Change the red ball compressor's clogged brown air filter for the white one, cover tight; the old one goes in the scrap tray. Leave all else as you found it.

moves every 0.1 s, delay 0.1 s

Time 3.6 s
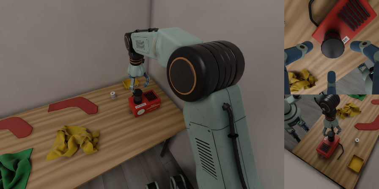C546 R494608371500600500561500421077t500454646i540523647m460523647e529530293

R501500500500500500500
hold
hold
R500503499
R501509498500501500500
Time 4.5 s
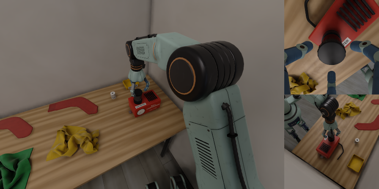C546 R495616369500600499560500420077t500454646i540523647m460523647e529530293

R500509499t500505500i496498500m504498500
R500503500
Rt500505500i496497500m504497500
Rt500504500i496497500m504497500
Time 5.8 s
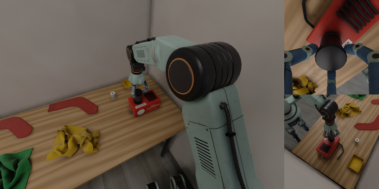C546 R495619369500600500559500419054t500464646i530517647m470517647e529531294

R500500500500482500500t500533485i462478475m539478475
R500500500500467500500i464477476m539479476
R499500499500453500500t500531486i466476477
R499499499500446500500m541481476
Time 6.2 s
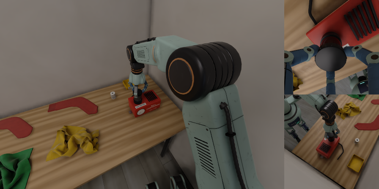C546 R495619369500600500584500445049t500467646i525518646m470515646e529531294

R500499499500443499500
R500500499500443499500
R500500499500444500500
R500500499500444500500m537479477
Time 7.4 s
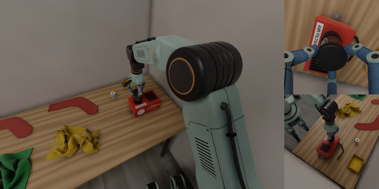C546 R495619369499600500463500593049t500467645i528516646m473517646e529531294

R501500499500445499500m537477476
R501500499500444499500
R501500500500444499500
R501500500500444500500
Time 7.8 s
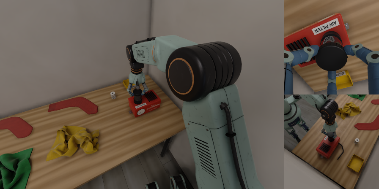C546 R494619369500600500406500534049t500467646i528517646m472517646e529531294

R501500500500444500500
R501500500500443499500
R501500500500443499500
R501500500500445500500
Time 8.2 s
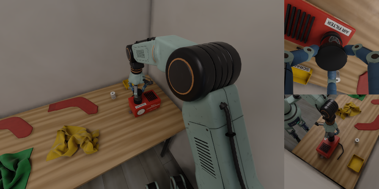C546 R494619369500600500412500453049t500467646i527517646m472517646e529531294

R501500500500444500500
R501500500501444500500
R501500500501444500500
R501500500500451500500
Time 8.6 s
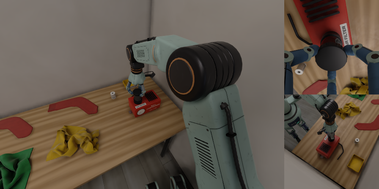C546 R495619369500600500476500403049t500467646i527516646m472517646e529531294

R501500500500463499500t500529487i465478478m536479478
R500500500500477500500t500515495i482488492m519489492
R500500500500490500500t500499500i500500501m500500501
Rt500498500i502501500m498501500
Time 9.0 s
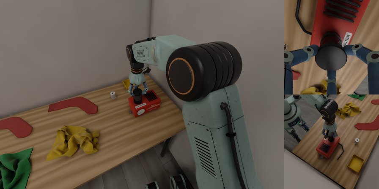C546 R495619369500600500523500403050t500466646i528516646m471517646e529531294

Rt500496500i503502500m497502500
Rt500495500i506504499m495504499
Rt500494501i507503500m494504500
Rt500498500i504502500m496502500
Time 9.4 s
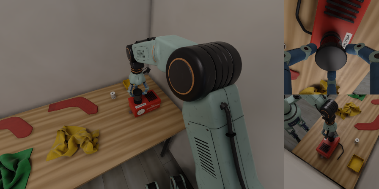C546 R495619369500600500524500403061t500460646i533520646m467519646e529531294

Rm499500500
Rt500501500
R500499500500508500500
R500499500500520500500
R500500500500534500500
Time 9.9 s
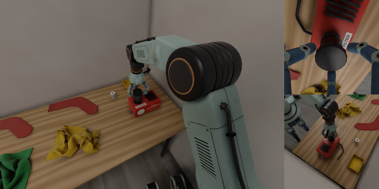C546 R495619369500600500519500402065t500459646i535521646m465520646e529531294

R500500500500548500500
R500500500500556500500
R500500500500559500500
R500500500500558500500
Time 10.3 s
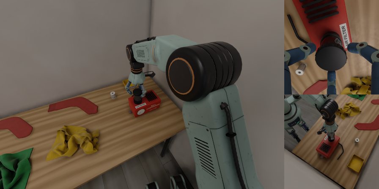C546 R495618369500600500454500411065t500460646i535521646m465520646e529531294

R500500500501559500500
R500500500501559500500
R500500500500558501500
R500500500500558501500
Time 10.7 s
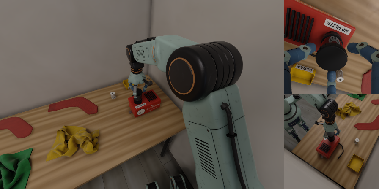C546 R495618369500600500402500478065t500460646i535521646m465520646e529531294

R500500500500559500500
R500500500500558500500
R500501500500559501500
R500500500500559501500
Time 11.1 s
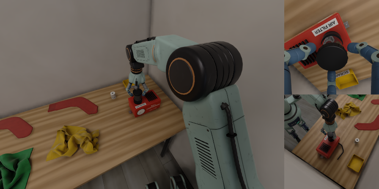C546 R495618369500600500421500562065t500460646i535521646m465520646e529531294

R501500500500558500500
R500500500500559500500
R500500500500559501500
R500500500500559501500
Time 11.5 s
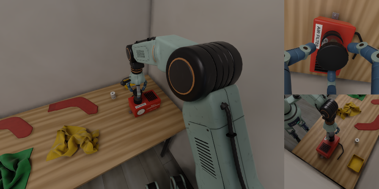C546 R495619369500600500497500600065t500460646i535521646m465520646e529531294

R500500500500559500500
R500500500500550500500
R500500500500539500500t500501500i500499500
R500500500500524500500t500504500i496498500m504498500
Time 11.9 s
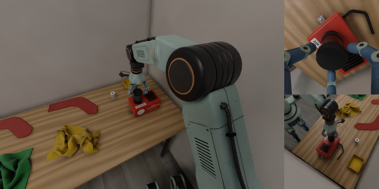C546 R495619369500600500573500568065t500460646i535521646m465520646e529531294

R500500500500510500500t500504500
Rt500504500i496498500m504498500
Rt500504500i496498500m504498500
Rt500504500i496498500m504498500
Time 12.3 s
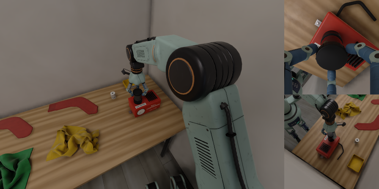C546 R495619369500600500586500551057t500464646i532519646m468519646e529531294

Rt500499500i501500500m504498500
Rt500499500m504498500
Rt500508498i490494497m508495497
Rt500521493i474485489m523486489
Rt500531486i463478479m535479478
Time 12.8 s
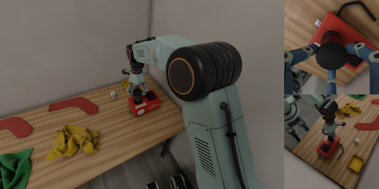C546 R495619369500600500586500551053t500465646i531518646m472516646e529531294

R500500500500492500500t500532485i462478477m537479476
R500500500500480500500
R500500500500465500500
R500499500500451500500i464477477
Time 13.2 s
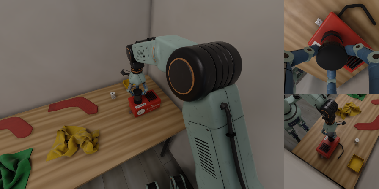C546 R495619369500600500578500562049t500467646i528518646m473516646e529531294

R500499500500444500500
R500499500500443500500
R500499500500441500500
R500499500500441499500
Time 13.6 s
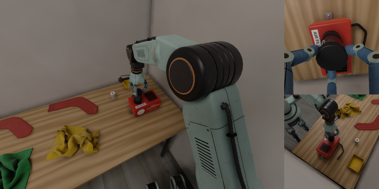C546 R495619369500600500510500599049t500467646i528518646m473516646e529531294

R500499499500441499500
R500499499500441500500
R500499499499441500500
R500499499500441499500
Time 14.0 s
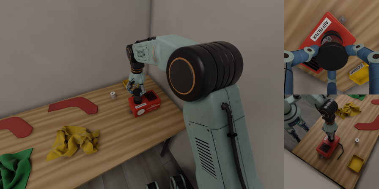C546 R495618369499600500430499572049t500468645i528518646m473516646e529531293

R500499499500442499500
R500499499500441499500
R501499499500441499500
R501499499500442499500
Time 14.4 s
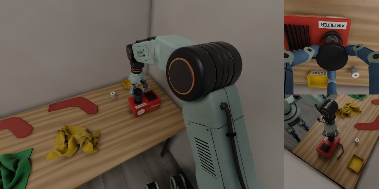C546 R495618370500600500400500491049t500467645i528518646m473516646e529531294

R501499499500441499500
R501499499500441500500
R501499499500441500500
R502499499500442499500
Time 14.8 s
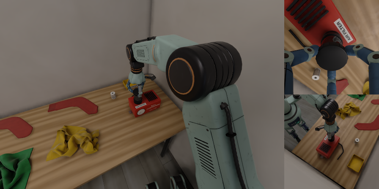C546 R494618369499600500444500417049t500467645i528518646m472516646e529531294

R502499499500449499500
R502500500500461500500t500529487i466477479m536480478
R502500500501475500500t500515495i482488493m519490492
Rt500499500i500500501m500500501
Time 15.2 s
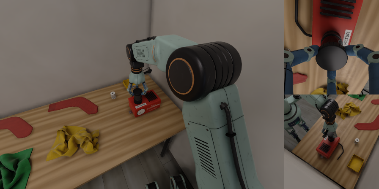C546 R494618369500600499515499401049t500467646i528518646m472516646e529531294

R501500500500498500500t500498500i502501500m498501500
R501500500t500497500i504502500m497502500
Rt500495500i505502500m495504500
Rt500494500i505502500m495505500
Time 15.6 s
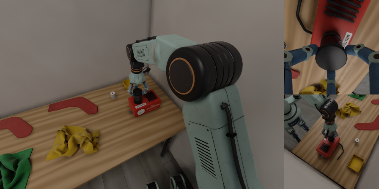C546 R495618369500600500524500403055t500464646i530519646m469517646e529531294

Rt500497500i504501500m496503500
Rm498501500
Rt500500501
R500500500500507500500
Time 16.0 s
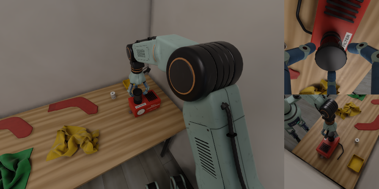C546 R495618369500600500524500403066t500459646i535521646m464521646e529531294

R500500500500519500500
R500500500500535500500
R500500500500549500500
R500500500500556500500
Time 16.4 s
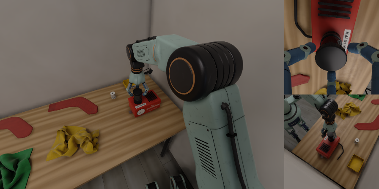C546 R495618369500600500495500400066t500459647i535521646m464520646e529531294

R500500500500558500500
R500500500500559500500
R500500500500558500500
R500500500500559500500
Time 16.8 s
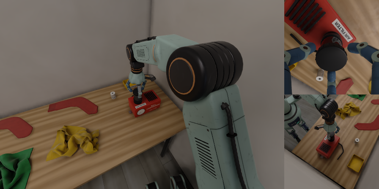C546 R495618369500600500421500439066t500459647i535521646m464520646e529531294

R500500500500559500500
R500500500500559501500
R500500500500559501500
R500500500500559500500
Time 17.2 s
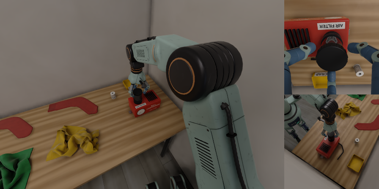C546 R495618369500600500402500522066t500459647i535521646m464520646e529531294

R500500500500559500500
R500500500500558500500
R500500500500559500500
R500500500500558501500
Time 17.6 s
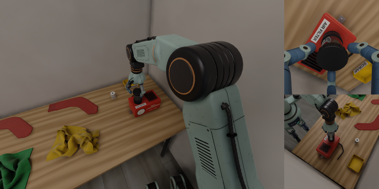C546 R495618369500600500446500584066t500459647i535521646m464520646e529531294

R500500501500558501500
R500500500500559500500
R500500500500560500500
R500500500500551500500
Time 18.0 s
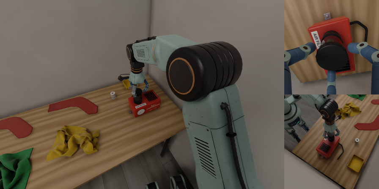C546 R495618369500600500531500595066t500459647i535521646m464520646e529531294

R500500500500539500500t500502500i500499501m501500501
R500500500500524500500t500505500i497497501m504498501
Rt500505500m504498500
Rt500506500i495497500m505497500
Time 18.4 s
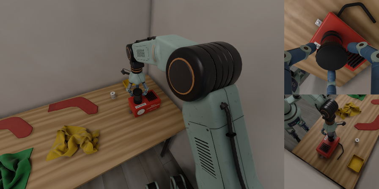C546 R495618369500600500585500552063t500461647i535520647m465520647e529531294

R500500500501500500500t500506500i495497500m505497500
Rt500501500i495497500m505497500
R500500500500500500500i499500500m505497500
Rt500510497i489494496m510494496
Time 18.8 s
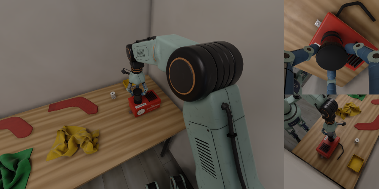C546 R495618369500600500586500551054t500465647i531518647m470517647e529531294

Rt500523492i474485488m524486489
R500500500t500533485i462478477m536479478
Rt500534484i461477476m538478476
R501500500500492500500m537478476
R501499500500480500500i462477476
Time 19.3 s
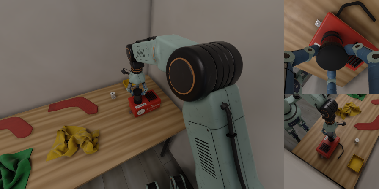C546 R495618369500600500586500551049t500467646i529517646m472516646e529531294

R501499500500465500500
R500499500500452500500
R500499500500444499500
R500499500500442499500
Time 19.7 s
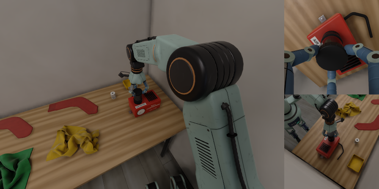C546 R495618369500600500552500585049t500468646i529517646m472516646e529531294

R500499500500441500500
R500499500500441500500
R500499500500442500500
R500499500500442499500
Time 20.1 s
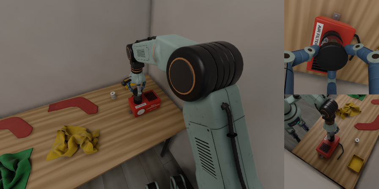C546 R495618369500600500467500594049t500468646i529517646m472516646e529531293

R500499500500441499500t500532485i463476476
R500499499500442500500
R500499499500442500500
R500499499500440499500
